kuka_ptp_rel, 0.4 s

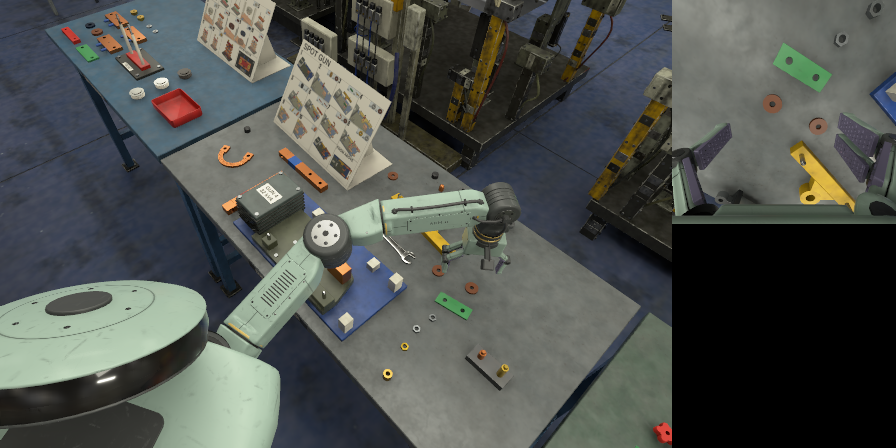R joints 18 106 93 52 -104 -98 -80, 701 -460 80, 0 0 -100, -18 98 0, 120. Torso joints 613. Base. Camera 39 -307 1005, 59 18 -79, 29 -96 0

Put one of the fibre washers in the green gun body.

PTP_REL {A1 1.14, A2 -2.82, A3 0.53, A4 0.18, A5 1.93, A6 2.20, A7 -1.29}
GRIP(79.9)
